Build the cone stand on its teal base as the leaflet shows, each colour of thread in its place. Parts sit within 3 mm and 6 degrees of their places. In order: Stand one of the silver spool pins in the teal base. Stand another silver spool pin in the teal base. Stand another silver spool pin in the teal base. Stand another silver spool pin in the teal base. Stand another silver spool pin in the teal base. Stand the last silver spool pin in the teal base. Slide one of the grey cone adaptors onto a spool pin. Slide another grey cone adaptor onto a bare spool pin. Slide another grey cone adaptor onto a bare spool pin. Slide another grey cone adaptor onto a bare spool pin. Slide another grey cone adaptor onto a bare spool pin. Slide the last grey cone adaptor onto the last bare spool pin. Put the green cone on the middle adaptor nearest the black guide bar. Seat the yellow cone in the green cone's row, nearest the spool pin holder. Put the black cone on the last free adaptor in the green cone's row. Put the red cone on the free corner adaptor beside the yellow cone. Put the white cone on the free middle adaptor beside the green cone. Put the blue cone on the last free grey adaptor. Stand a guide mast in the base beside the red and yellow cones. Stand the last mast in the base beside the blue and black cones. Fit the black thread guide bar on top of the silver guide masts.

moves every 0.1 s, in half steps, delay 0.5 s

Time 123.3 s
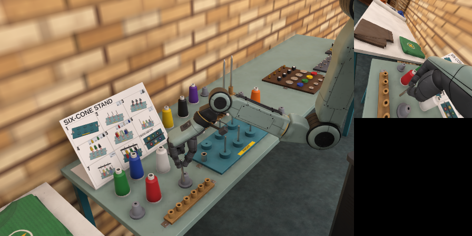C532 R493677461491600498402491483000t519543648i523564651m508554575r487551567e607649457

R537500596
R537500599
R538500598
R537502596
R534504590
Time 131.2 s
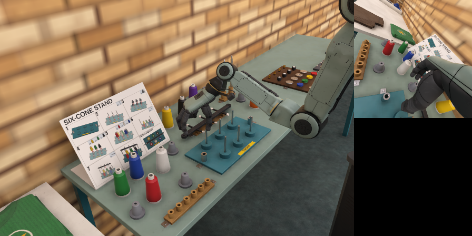C532 R506677510494600499402494483074t519505649i531597650m508600650r487548580e602647469

R438508418t500502500i500500499m500499500r500500499
R439510419500500500500t500505500i500501500r500500501
R438510418t500503500i500500501m500499500r500500501
R438508418t500501500i500501501m500501500
R438508418500500500500t500501500
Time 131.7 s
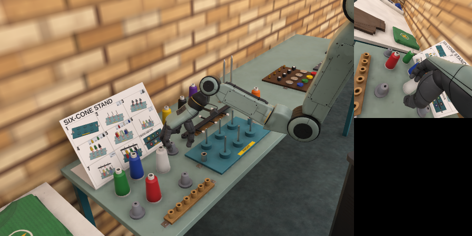C532 R488680487496600499402495483054t519518649i531591650m508591650r487548580e596647465

R438510418m500501500
R439510419
R442514425
R448520434500500500500
R460528449
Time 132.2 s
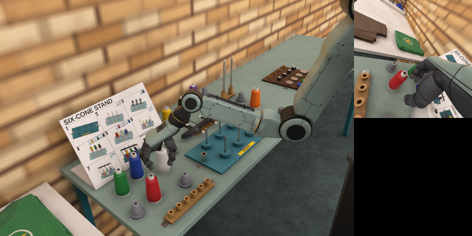C532 R471682464496600499401496483049t520521649i531590650m508590650r487548580e585644460

R475532466
R487528484
R496520496
R499512501
hold
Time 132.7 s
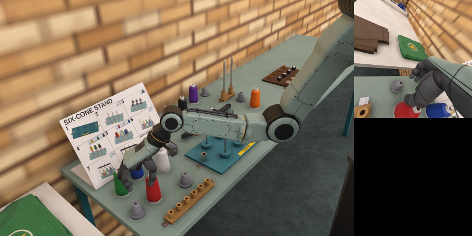C532 R455686443497600500401497483050t520522649i531591650m508591650r487548580e571638454

hold
R500502500
hold
hold
hold
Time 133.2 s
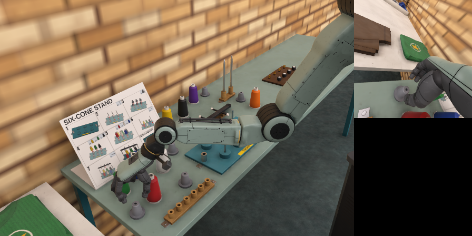C532 R451693438497600500401497483050t520522649i531591650m508591650r487548580e568636452

R503514500t500504500i500495500m500497500
R504532499t500505500i500493500m500495500
R504544499t500505500m500495500
R500546500t500501500i500498500m500499500
R500538500t500505499i500497499m500498499r500500499
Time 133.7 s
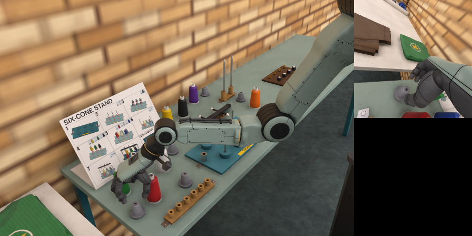C532 R451693438497600499401497483050t520522649i531591650m508591650r487548580e568636452

R500524500t500501500i500500499m500499500r500499500
R500512500t500501500i500499500r500499500
Rt500504500i500498500m500498500r500500499
Rt499500500i500501500m500499500r500501500
hold
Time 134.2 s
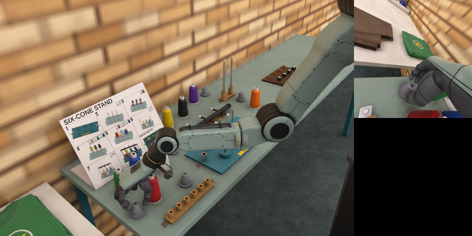C532 R452703438497600499401497483040t520526649i531584650m508586650r487548580e568636452

Rt500501500i500499500m500499500r500500501
Rt500504500i500496500m500496500
hold
Rt500504500i500496500m500496500
Rt500504500i500496500m500496500
Rt500504500i500496500m500496500
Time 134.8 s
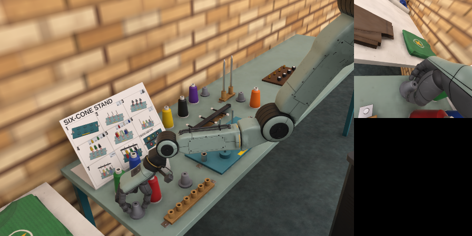C532 R451705438497600499401497483036t519529649i531584650m508584650r487549579e567636452

Rt500499500i500501500m500499500
Rt501504499i500499500r500500499
Rt501509498i499497499m500497499r500500497
Rt501513497i499494499m500495498r500500496
R500498500i499494498
R500490500t501512497i499493498m500493498r500500496
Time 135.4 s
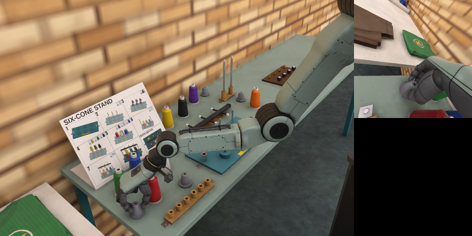C532 R451705438497600499401497483025t519534649i531578650m508578650r487548580e567636452

R503478500
R514464500m500494498r500500497
R528454500r500501497
R552454504500498500500
R575462507r500501497
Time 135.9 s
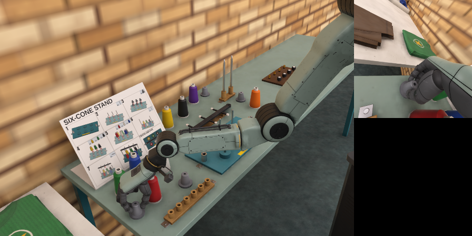C532 R452705438497600499401497483023t519535648i531577650m508578650r487548576e567636452

R593470511
R602474517r500501497
R605476522
R602478528
R600478535r500502499
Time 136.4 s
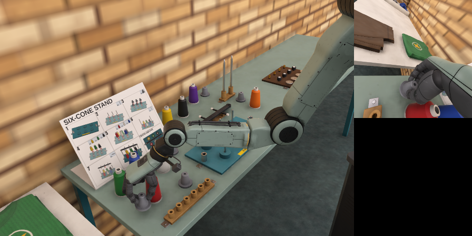C532 R460694438496600500402496483023t519535649i531577650m508578650r487549571e575640453

R598478544
R595476552
R591476556
R584476564
R579476571
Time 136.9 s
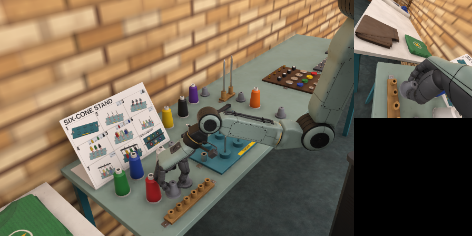C532 R488687444496600499402496483023t519535649i531577650m508578650r487550568e600648454

R572478578
R567478583
R560478588
R552478589
R545478593
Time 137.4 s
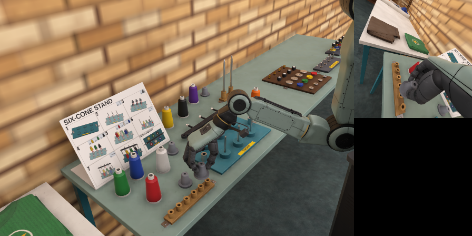C532 R512680460496600499402496482023t519535649i531577650m508578650r487552567e622650454

R541478600
R535482600
R528488596
R521500581
R516514564
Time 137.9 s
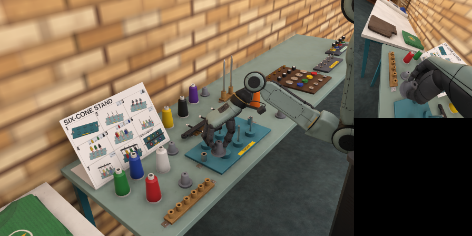C532 R529674482496600499402496482023t519535649i531577650m508578650r487552567e628649449

R509522537
R503520514
R500514503
R500506500
R500502500
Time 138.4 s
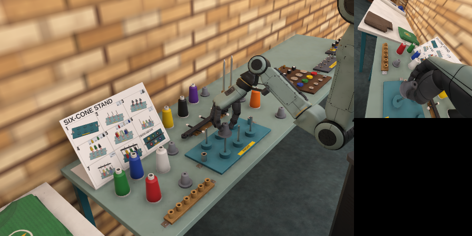C532 R537671506496600499402496482023t519535649i531577650m508578650r487552567e618650456

hold
hold
R500502500
R501506499
R501512499
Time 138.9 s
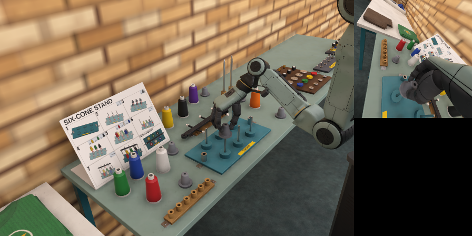C532 R538675510497600499402497482023t519535649i531577650m508578650r487552567e617650457

R500514500
R499518501
R500526500
R500538500
R500546500
R501548499
R501548499
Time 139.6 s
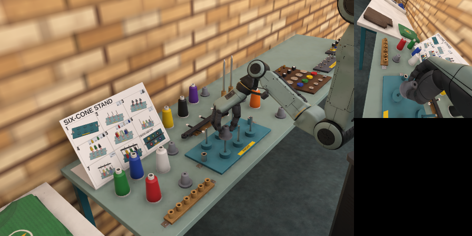C532 R538677510497600499402497482023t519535649i531577650m508578650r487552567e618650456

R500542500
R500534500
R500524500
R500514500
R500506500
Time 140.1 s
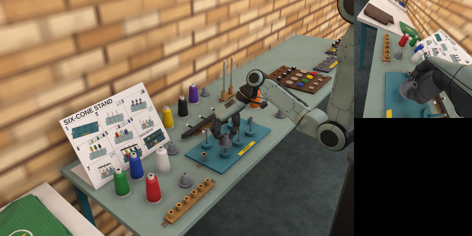C532 R538688510497600499402497482023t519535649i531577650m508578650r487552567e620650454

R500504500
hold
hold
hold
Rt501506499i500497500m500497499
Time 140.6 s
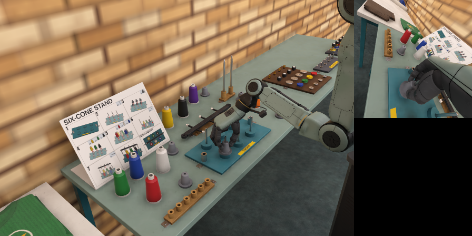C532 R538697510497600499402497482023t519535649i531577650m508578650r487552567e621650453

R500500500t499500500i500499500m500499500
R500498500t500499500i500501500m500501500
R500496500
R500490500t501500500i500502500m500501500
R500484500t500499500m500501500
R500468500t500495500i500505500m500505500r500500501
R499456496t500491500i500508500m500508500r500498505
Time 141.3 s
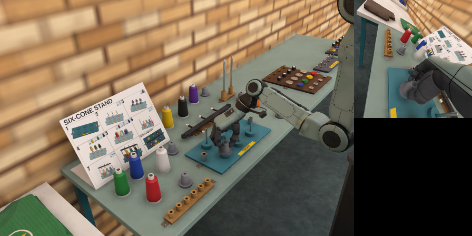C532 R538697510497600499402497482024t519534649i531577650m508578650r487552567e621650453

R487454476t500489500i500511500m500510500r500499506
R472462452i500507500r500499506
R456482434i500504500r500499506
R445504422r500498505
R436516422r500498505
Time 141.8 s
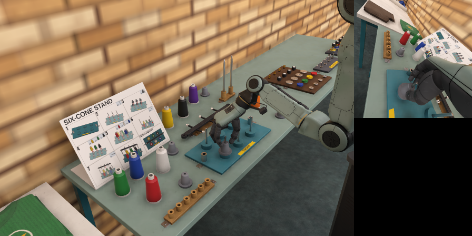C532 R538691510497600500402497483032t519531649i531581650m508582650r487552568e620650453

R429518427
R422518436
R419518442
R419516451
R424514461
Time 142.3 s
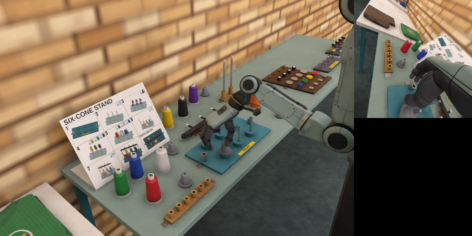C532 R527686494498600500402498483050t519521649i531590650m508590650r487549577e622650452

R432512472
R446508480
R463506489
R477504494
R489502497
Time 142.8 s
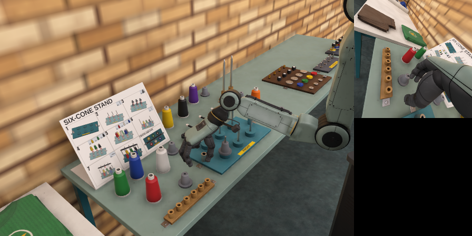C532 R506691478498600500402498482050t519521649i531591650m508590650r487548580e616650456

hold
hold
hold
hold
R499514499t500504500i500496500m500496500
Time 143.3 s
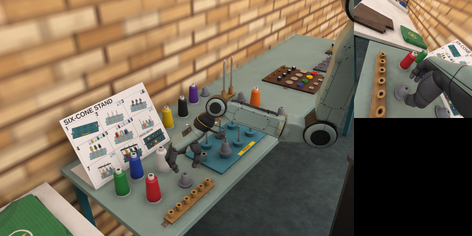C532 R495693474497600500402497482050t519521649i531591650m508590650r487548580e607649459

R499532499t500506500i500495500m500495500
R500544497i500495500m500495500
R501546499500502500500t500502500i500499500m500499500
R500538500t501506499i499497499m500497499r500500499
R500526500t500502500i500499500m500499500r500500501
R500512500t500503500i500498500m500497500r500500499
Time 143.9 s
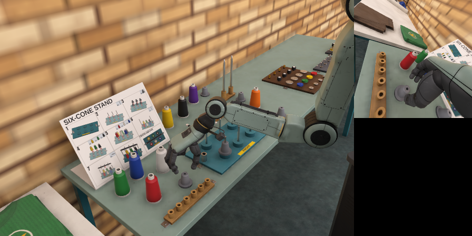C532 R494695473497600499402497482046t519523649i531589650m508589650r487548580e607649459

Rt500499500i500500501m500500501r500500501
Rt500499500
Rm500501500
Rt500501500i500497499m500497499
Rt500504500i500494499m500494499
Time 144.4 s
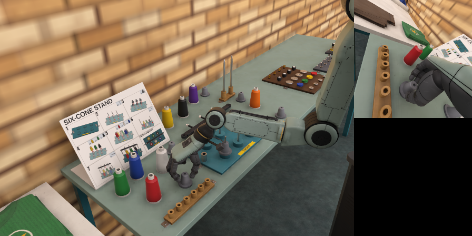C532 R495705473497600499401497483035t520529648i531584650m508584650r487548580e607649458

Rt500505500i500494500m500495500
Rm500496500
Rt500504500i500496500m500496500
Rt500499500i500494500m500495500
Rt499500500i500499500m500499500
Rt500506499i500498499m500499499r500500499
Rt501512497i499498498m500498498r500500496
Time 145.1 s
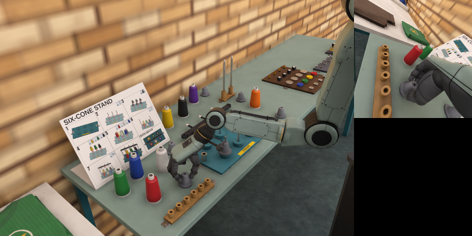C532 R495705473497600499401497483027t520532649i531579650m508579650r487548580e607649458

Rt502515496i499495498m500495498
R500498500t501512497r500500496
R500490500i499493498m500494498r500500497
R501478501r500500497
R501460504r500500497
R507444510500502500500m499494498r500501497
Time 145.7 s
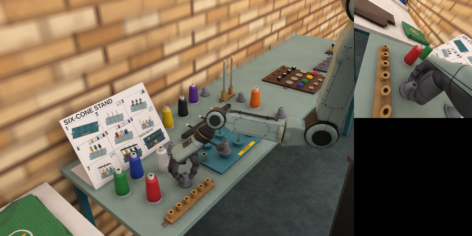C532 R495705473497600499401497483024t519534649i531576650m508577650r487548579e607649458

R517432525
R528428542499504499500i499494499r500501497
R540432562499504499500
R552444575501504499500r500501497
R562458582501504499500
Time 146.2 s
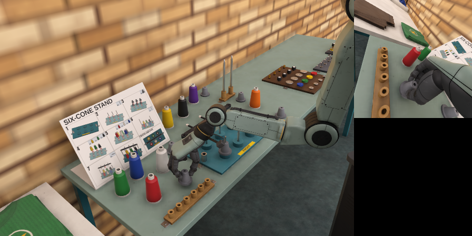C532 R495700473497600500401497483022t520535648i531577649m509577650r487548573e607649458

R569468583499504499500
R574476582499504499500r500501499
R576480579501506499500
R581480575
R585480571500504497500
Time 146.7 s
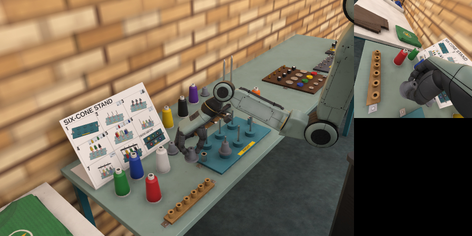C532 R504682486497600500401497487022t520535648i530577650m508577650r487550569e609649459

R586482566500504497500
R588482565501504499500
R588484559500504497500
R585488551500504497500
R571504540500504497500
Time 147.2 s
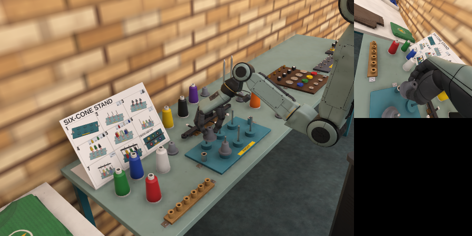C532 R524675508496600500401496491022t520535648i530576650m508577650r487551567e613650460

R552520527
R528524514
R508522506
R501514501501500499500
hold
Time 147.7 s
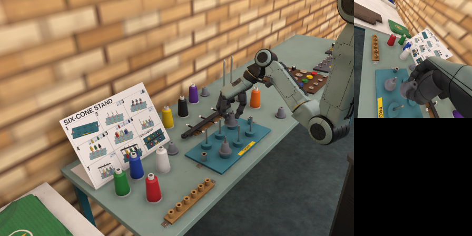C532 R548670524496600499400496495022t520535648i530576650m508576650r487551567e615650462

hold
R500500500
hold
hold
R500502500
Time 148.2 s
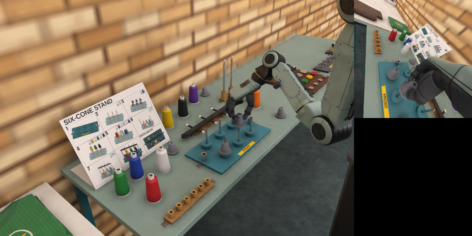C532 R555675528497600499400497496022t520535648i530576650m508576650r487551567e617650461

R499506499
R499512499
R500514500
R500520500
R500526500
R500536500
R500544500
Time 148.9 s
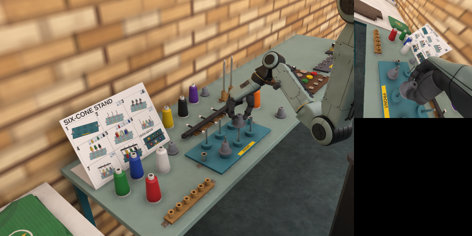C532 R555676528497600500400497496022t520535648i530576650m508576650r487551567e617650460

R500550500
R500548500
R500542500
R500534500
R500522500
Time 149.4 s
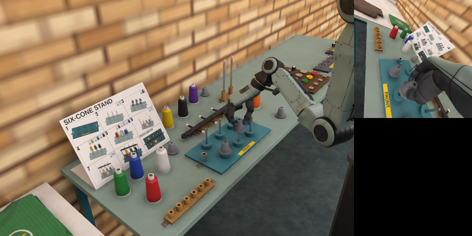C532 R555683528497600499400497496022t520535648i530576650m508576650r487551567e618650458

R500514500
R500508500
R500504500
hold
Rt499511497
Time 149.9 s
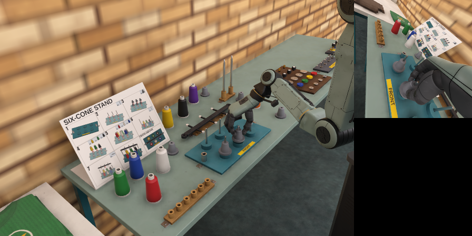C532 R555695528497600499400497496022t520535648i530576650m508576650r487551567e619650456

hold
hold
Rt500506499i500497499m500497499
R500500500t501500500i500501500m500499500
R500498500m500501500
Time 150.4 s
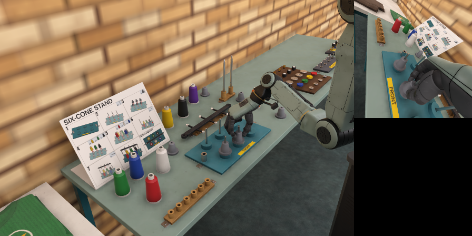C532 R555697528497600500400497496022t520535648i530576650m508576649r487551567e619650456

R500496500t501500500i500501500
R500490500t500499500i500501500m500501500
R500482500i500501500m500501500
R500466500t500495500i500505500m500506500r500500501
R503450503t500492500i500509500m500509500r500498506
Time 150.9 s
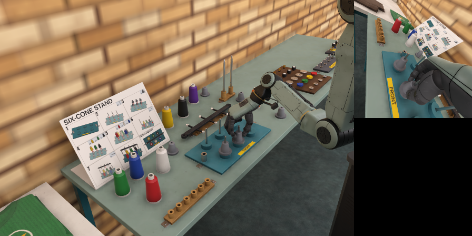C532 R555697528497600500400497496023t519534648i531577650m508577650r487551567e619650456

R516436516500502500500t500489500i500511500m500511500r500499506
R531432531500504500500t500493500i500508500r500499506
R552450549499504499500r500499506
R571472565499504499500r500499506
R578488572499504499500r500499504
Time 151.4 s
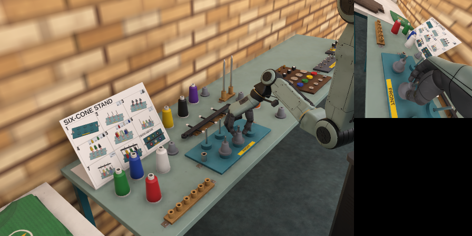C532 R555693528497600500400497496028t519532649i531579650m508580650r487551567e619650456

R579498573499504499500
R579500573501504499500r500500501
R578500575501504499500
R579500573500504497500
R579502573500504497500
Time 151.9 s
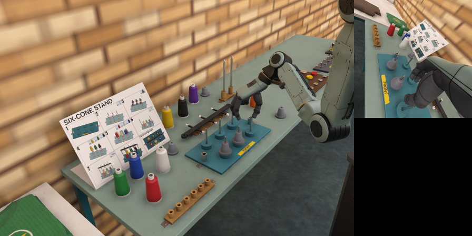C532 R566678538497600500400497499049t519522649i531590650m508590650r487549578e617649465

R579502573501504499500
R578502575501504499500
R578504572501504499500
R576512571501506499500
R568528565
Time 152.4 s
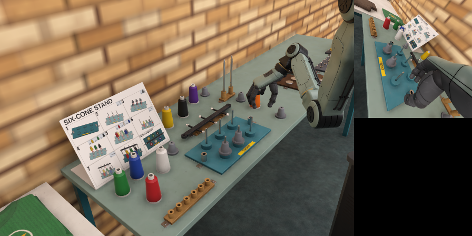C532 R590678560497600500400497503050t519521649i531591650m508590650r487549580e621645484

R558540555501504499500
R540548537
R523550520501502499500
R510540507
R501524501
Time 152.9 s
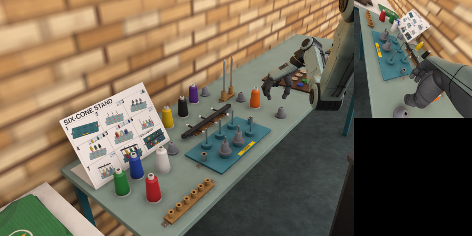C532 R609679578496600500400496507050t519521649i531591650m508590650r487549580e627639499

R499512501
hold
R500502500
hold
hold
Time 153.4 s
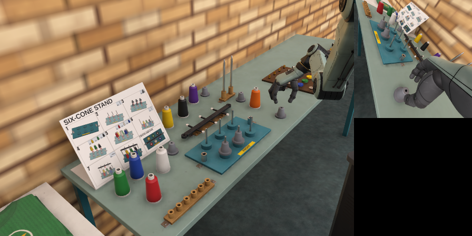C532 R619691588496600500400496509050t519521649i531591650m508590650r487549580e632635507

hold
R500514500t500504500i500496500m500497500
R501532501t500505500i500495500m500495500
R501544501t500505500i500495500
R501546501t500500499i500499500m501500500
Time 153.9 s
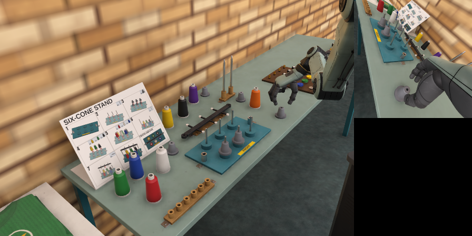C532 R619693588497600500400497509050t519521649i531591650m508590650r487549580e632635507

R500536500t500504499i500497499m500498499r500500499
R499524499t500500501i500499500m500499500r500499500
R499512499t500500501m500499500
Rt500504500i500497500m500497500r500500499
Rt500501500i500499500m500499500r500501500
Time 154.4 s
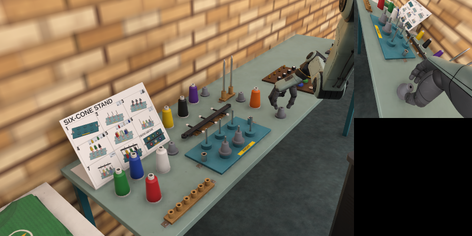C532 R619700588497600500400497509040t520526649i531586650m508586650r487549580e632634507

R500500500t500501500
Rt500501500i500499500m500499500r500500501
Rt500505500i500495500m500496500
hold
Rt500505500i500495500m500496500
Rt500504500i500495500m500496500
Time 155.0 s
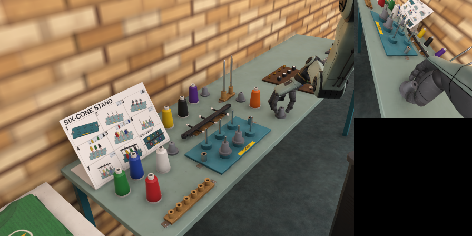C532 R619705588497600500400497509035t520528649i531583650m508584649r487549579e632634508

Rt500499500i500499500m500496500
Rt500499500i500501500m500499500
Rt500506498i500498499r500500499
Rt501512498i499495499m500498499r500500496
Rt501509498i499496499m500498499
R500498500i499495499m500497499r500500496
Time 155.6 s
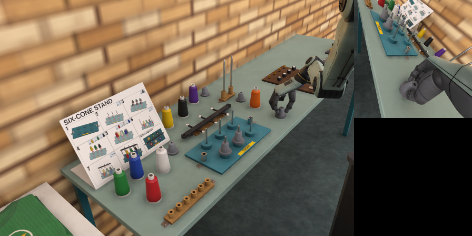C532 R619705588497600500400497509026t520533649i531578650m508579650r487549580e632634508

R500492500t501508498m500496498r500500497
R499482499i500494498r500500497
R493468493t501509498r500500497
R484458487i499494499m500496499r500501497
R469454475r500501497
